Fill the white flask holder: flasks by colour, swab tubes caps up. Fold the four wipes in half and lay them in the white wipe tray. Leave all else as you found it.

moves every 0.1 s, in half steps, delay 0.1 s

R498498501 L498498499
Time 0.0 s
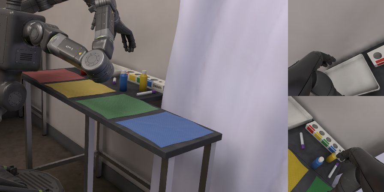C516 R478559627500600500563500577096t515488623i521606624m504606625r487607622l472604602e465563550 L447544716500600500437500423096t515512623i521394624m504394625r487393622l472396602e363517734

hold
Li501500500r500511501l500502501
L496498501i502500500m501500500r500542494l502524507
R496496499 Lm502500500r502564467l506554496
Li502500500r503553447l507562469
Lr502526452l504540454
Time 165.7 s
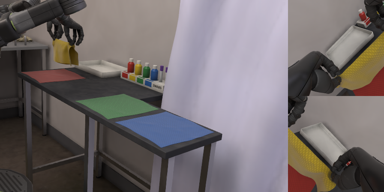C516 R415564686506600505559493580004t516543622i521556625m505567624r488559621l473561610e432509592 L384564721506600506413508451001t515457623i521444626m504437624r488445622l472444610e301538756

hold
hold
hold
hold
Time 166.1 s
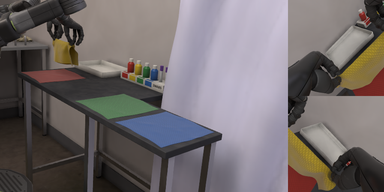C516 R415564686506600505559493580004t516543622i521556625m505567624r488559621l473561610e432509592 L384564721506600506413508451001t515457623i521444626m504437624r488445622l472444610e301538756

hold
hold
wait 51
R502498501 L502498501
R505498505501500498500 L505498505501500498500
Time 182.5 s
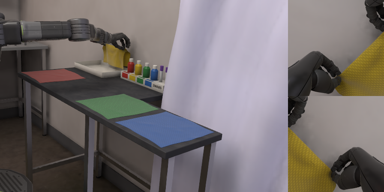C516 R477574739551574544541434563003t515544622i521557625m505566624r488558621l473560610e433540624 L447574774551574544432566468001t515457623i521444626m504437624r488446622l472444610e326559745

hold
hold
hold
hold
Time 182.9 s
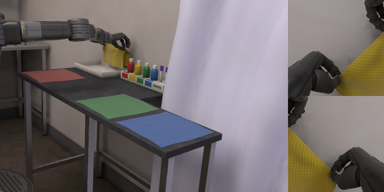C516 R477574739551574544541434563003t515544622i521557625m505566624r488558621l473560610e433540624 L447574774551574544432565468001t515457623i521444626m504437624r488446622l472444610e326559745

hold
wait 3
R497500497 L497500497
R497504497 L497504497
R495512495 L495512495e500502500
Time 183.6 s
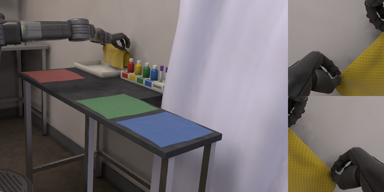C516 R477574739551574544541434563003t515544622i521557625m505566624r488558621l473560610e433540624 L446574774551574544432566468001t515457623i521444626m504437624r488446622l472444610e326559745

R494518493 L494518493
R492522492499500502500 L492522492
R489522489 L487524489499500502500
R484522486499500502500 L482520486
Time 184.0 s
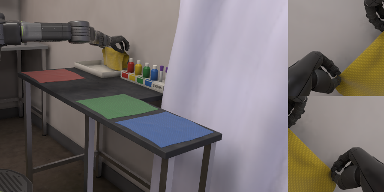C516 R476578738550575544541435564003t515544622i521557625m505566624r488558621l473560610e434542624 L445578773550575544431565468001t515457623i521444626m504437624r488446622l472444610e325561745

R479520483497500503500 L479518483497500505500
R478516481497500505500 L478518481497500505500
R478514481495500505500 L478516481497500505500
R478516481495500505500 L479516483495500505500
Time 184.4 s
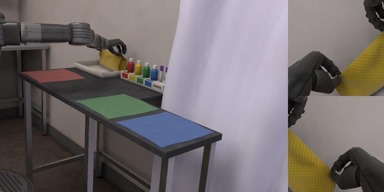C516 R472583734548577542543437565003t515544622i521557625m505566624r488558621l473560610e435544621 L441583769548577542430563467001t515457623i521444626m504437624r488446622l472444610e322563747

R479516483495500505500e502494493 L481516482493500506500
R481518482495500505500 L481518482493500506500
R481516482493500506500 L479518485495500505500
R481518482494500508500 L479518485496500507500
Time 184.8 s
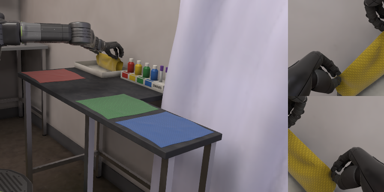C516 R468587731545580539545441567003t515544622i521557625m505566624r488558621l473560610e436543618 L437587766545580539427558464001t515457623i521444626m504437624r488446622l472444610e319564748

R481518484494500508500 L481518482494500508500
R481520484494500508500 L481518482494500508500e493498504
R481520482494500508500 L481520482494500508500e493498504
R481518482493500506500 L481518484494500508500e493500504
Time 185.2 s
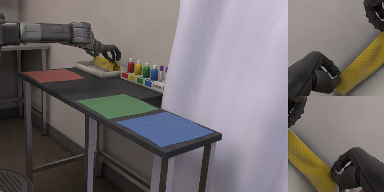C516 R464592728540584536549447570003t515544622i521557625m505566624r488558621l473560610e436543616 L433592763541584536424553462001t515457623i521444626m504437624r488446622l472444610e317565748

R481518482493500506500 L481518484494500508500e492504502
R479518485494500508500 L481518484494500508500e492502502
R481518484492500508500 L481518484492500508500e494500502
R481520484492500508500 L481520484492500508500e494500502
